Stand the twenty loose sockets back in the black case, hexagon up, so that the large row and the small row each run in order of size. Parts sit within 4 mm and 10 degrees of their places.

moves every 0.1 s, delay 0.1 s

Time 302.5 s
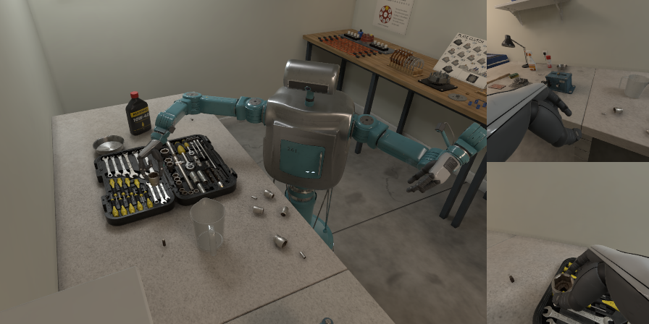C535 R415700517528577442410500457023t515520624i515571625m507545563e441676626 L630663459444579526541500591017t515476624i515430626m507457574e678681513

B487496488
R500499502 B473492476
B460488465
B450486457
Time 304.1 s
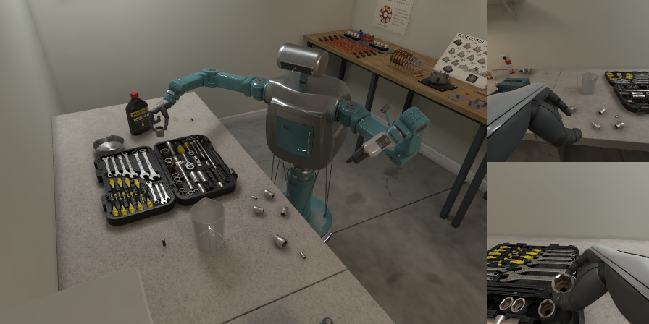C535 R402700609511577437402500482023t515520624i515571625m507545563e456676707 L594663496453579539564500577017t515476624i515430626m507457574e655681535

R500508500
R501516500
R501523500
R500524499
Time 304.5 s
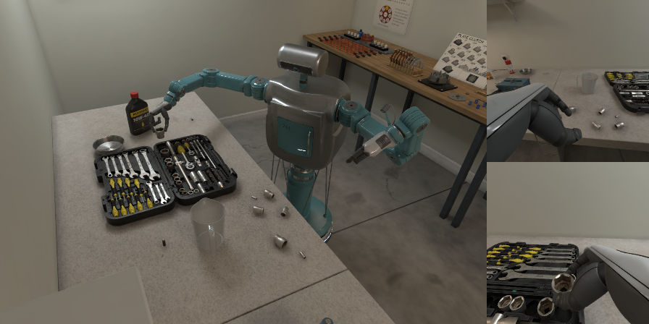C535 R402704609511577437402500482023t515520624i515571625m507545563e457676707 L594663496453579539564500577017t515476624i515430626m507457574e655681535

R500522499
R500517500501500499500
R501512500
R500509500500500500500
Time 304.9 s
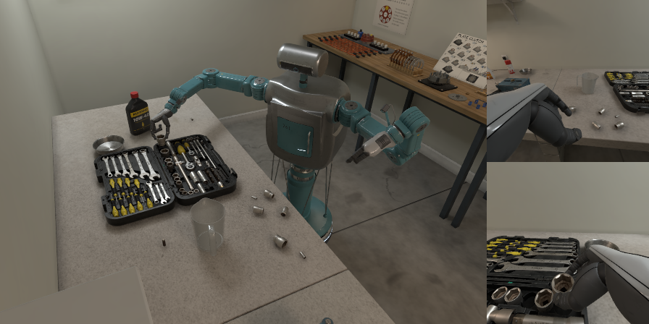C535 R402713609512577437402501482023t515520624i515571625m507545563e456677707 L594663496453579539564500577017t515476624i515430626m507457574e655681535

R500505500
hold
hold
R501500500
R500502500
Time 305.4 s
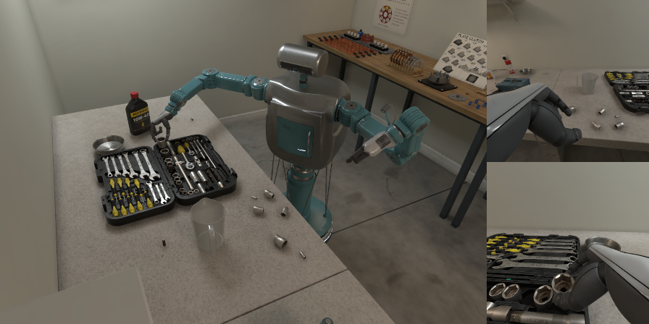C535 R402715609512577437402501482023t515520624i515571625m507545563e456677707 L594663496453579539564500577017t515476624i515430626m507457574e655681535

R500503501
R500504501
R500504500
R500504500
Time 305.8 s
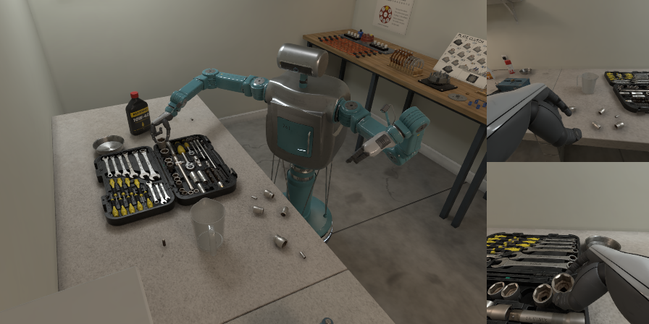C535 R403716609512577437402501482023t515520624i515571625m507545563e457678707 L594663496453579539564500577017t515476624i515430626m507457574e655681535

R500504500
R500504500
R500505500
R500504500
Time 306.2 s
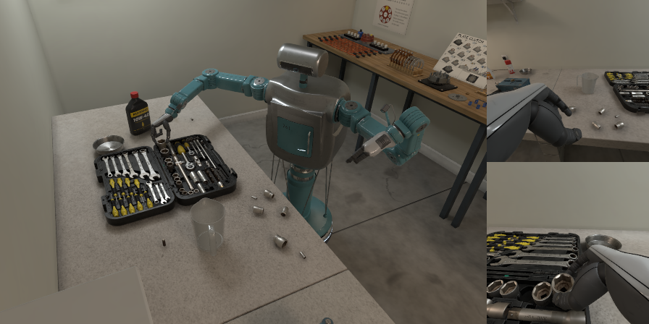C535 R402718609512577437402501482023t515520624i515571625m507545563e456678707 L594663496453579539564500577017t515476624i515430626m507457574e655681535

R500503500
R500502500
R500502500
R500502501
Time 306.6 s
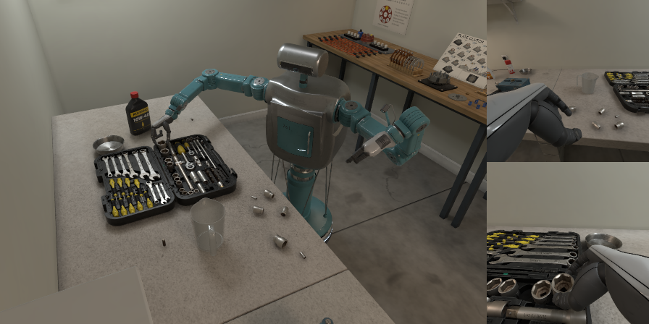C535 R402720609512577437402501482023t515520624i515571625m507545563e456678707 L594663496453579539564500577017t515476624i515430626m507457574e655681535

R500502501
R500502500
R500502500
R500502500
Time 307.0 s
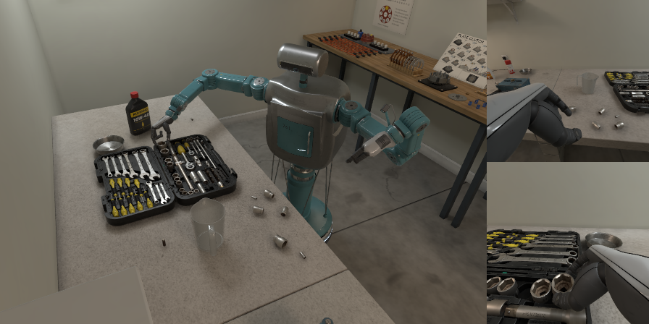C535 R402721609512577437402501482023t515520624i515571625m507545563e456678707 L594663496453579539564500577017t515476624i515430626m507457574e655681535

R500502500t503522495
hold
hold
hold
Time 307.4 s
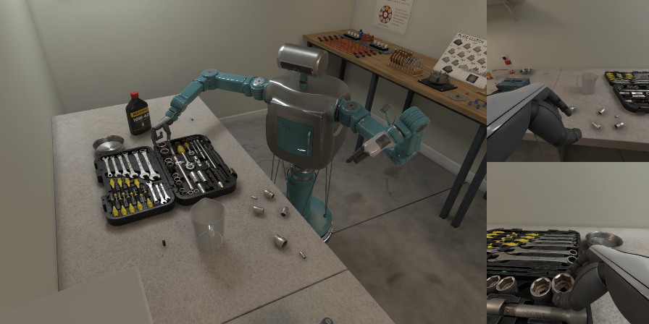C535 R402722609512577437402501482023t515520624i515571625m507545563e456678707 L594663496453579539564500577017t515476624i515430626m507457574e655681535

R501499501
Rt502517496i502484496
Rt501506499i501495499
Rt500499500i500501500
Rt500499500i500501500
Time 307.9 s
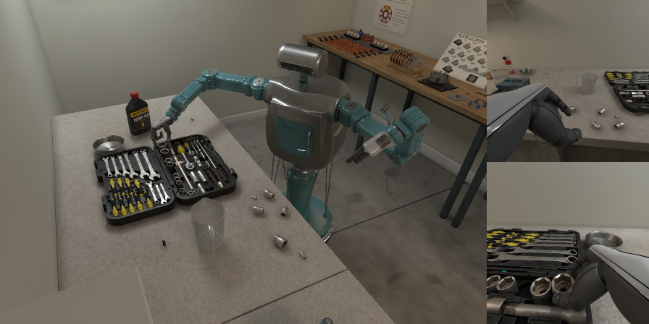C535 R403722609512577437402501482024t515519624i515572625m507545563e456678707 L594663496453579539564500577017t515476624i515430626m507457574e655681535

Rt500498500i500501500
R500500500t500498500i500502500m500500501
Ri500503500m500499505
Rt500499500m500498507
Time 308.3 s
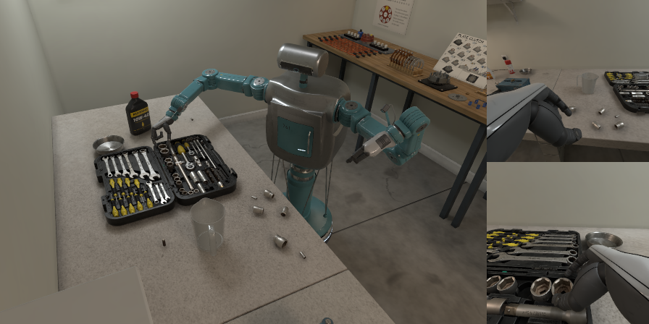C535 R402722609512577437402501482027t515517624i515574625m507545563e456678707 L594663496453579539564500577017t515476624i515430626m507457574e655681535

Rm500498508
Rm500500506
Rm500501504
Rm500501503
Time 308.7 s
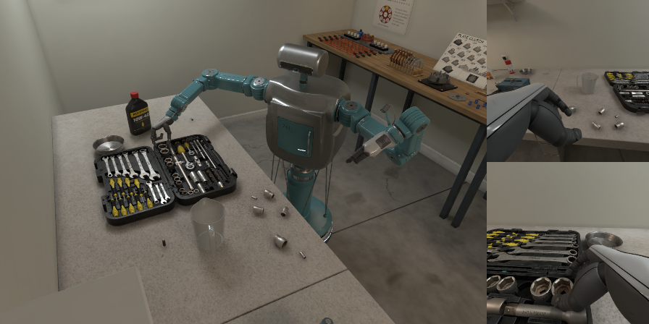C535 R402722609512577437402501482028t515517624i515576625m507543572e456678707 L594663496453579539564500577017t515476624i515430626m507457574e655681535

hold
hold
R504491497500499500500
R508483492500497500500
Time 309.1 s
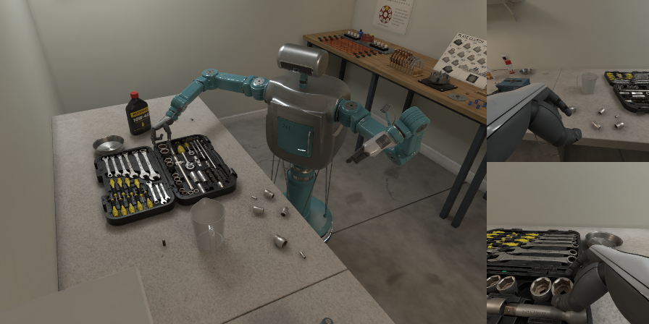C535 R403721608512577437402501481028t515517624i515576625m507544574e456678707 L594663496453579539564500577017t515476624i515430626m507457574e655681535

R514480484500495500500
R521483476499493499500t500501500i500499500
R528489469499491499500
R534494465499489500500
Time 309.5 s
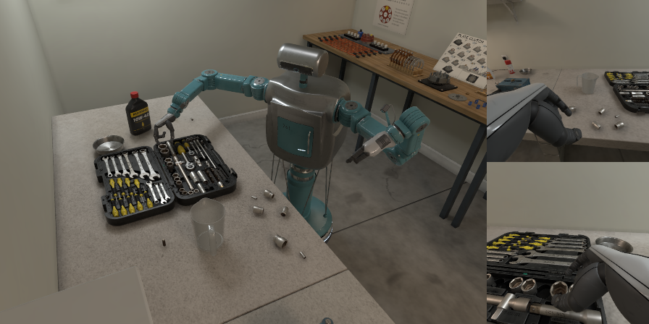C535 R412714599519576438404501472027t515517624i515576625m507544574e455679703 L594663496453579539564500577017t515476624i515430626m507457574e655681535

R536498462499489500500t500501500
R536500461498489499500
R536500461498488499500e492504477
R536500462499488499500e492503474
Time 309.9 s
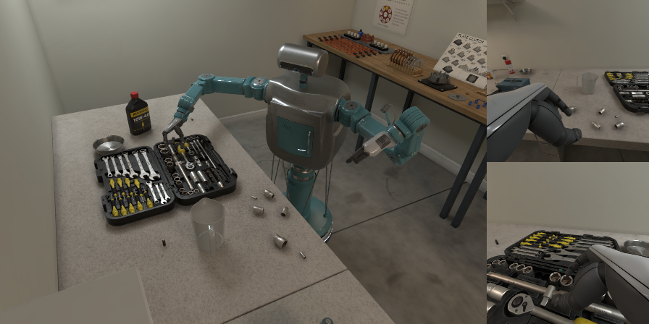C535 R427713584529575441410501457027t515518624i515575625m507544574e451681694 L594663496453579539564500577017t515476624i515430626m507457574e655681535

R536499462499488500500e492503470
R536501461499489499500
R535500461498489499500
R536501462498488499500
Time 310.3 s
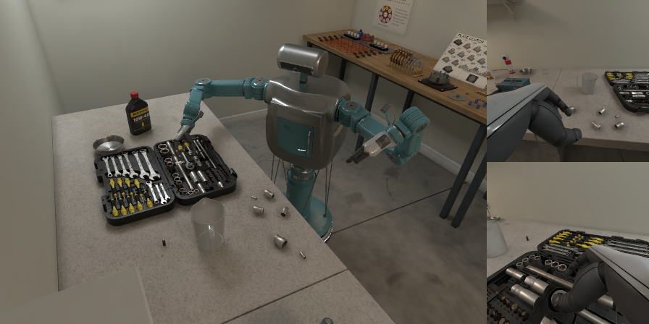C535 R443713568540574445418501442027t515518624i515575625m507544574e448683681 L594663496453579539564500577017t515476624i515430626m507457574e655681535

R536501462498488499500
R536501461499489499500
R536501461499489499500
R536501461499488499500e504503460
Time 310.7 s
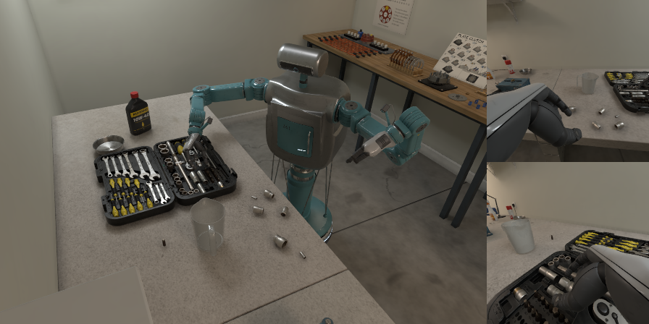C535 R459714552550572452429501429027t515518624i515575625m507544574e448686665 L594663496453579539564500577017t515476624i515430626m507457574e655681535

R536502461498488499500e506502459
R536501461498489499500
R536502461499489499500
R536501461499489499500
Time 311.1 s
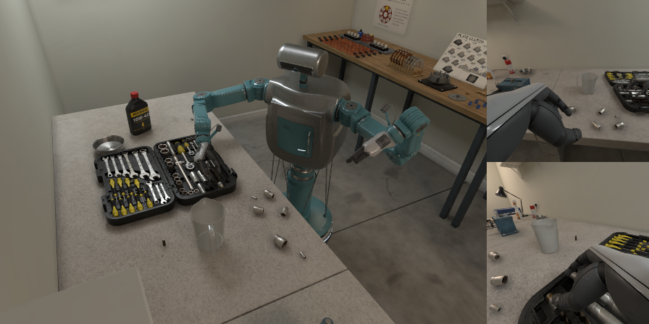C535 R475714536558571460442501418027t515518624i515575625m507544574e452688647 L594663496453579539564500577017t515476624i515430626m507457574e655681535

R536502462499489499500
R536502462499489499500
R534503463499489499500e525502459
R532505466499490499500e527502462
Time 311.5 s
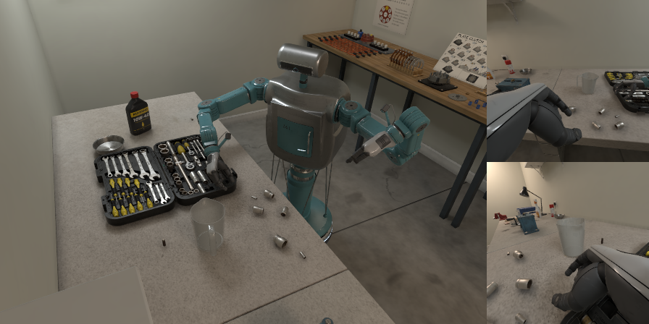C535 R490715520566569470457501410027t515518624i515575625m507544574e462690629 L594663496453579539564500577017t515476624i515430626m507457574e655681535

R525507473499493499500
R519510480499495500500
R513511485499496500500
R510510489499497500500
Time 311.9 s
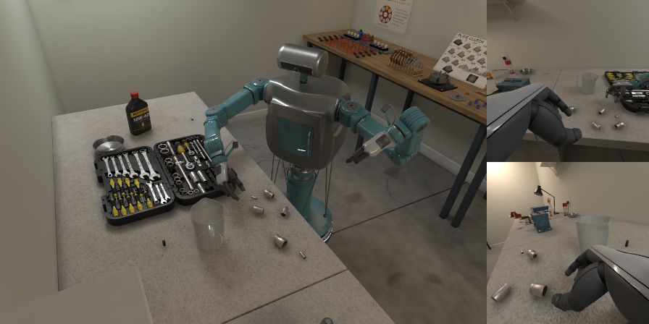C535 R499719511569568475466501406027t515518624i515575625m507544574e471692618 L594663496453579539564500577017t515476624i515430626m507457574e655681535

R505506494
R501502499500500500500
hold
hold
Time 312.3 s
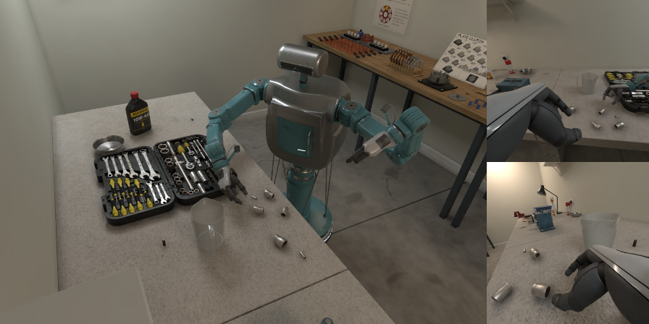C535 R500721510569568476467500406027t515518624i515575625m507544574e473693617 L594663496453579539564500577017t515476624i515430626m507457574e655681535

hold
R506505497500498500500
R512511494500497500500
R517515493500496500500
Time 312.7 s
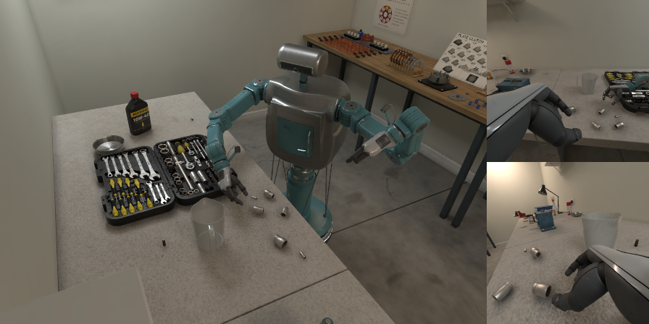C535 R503723509570568478469501405027t515518624i515575625m507544574e476694615 L594663496453579539564500577017t515476624i515430626m507457574e655681535

R518516493499496500500
R516515494
R513512495
R510509497
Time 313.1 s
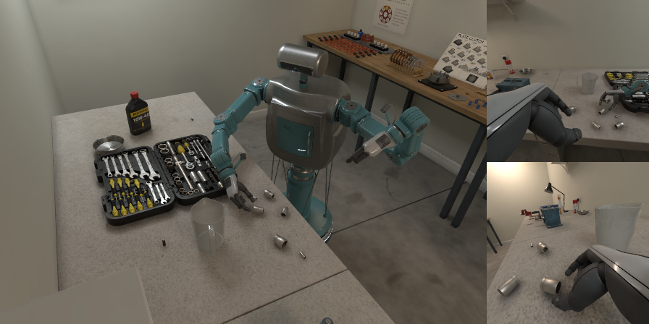C535 R510729507570568480472500404027t515518624i515575625m507544574e481697612 L594663496453579539564500577017t515476624i515430626m507457574e655681535

R507507498
R505505498
R504504498
R503503499
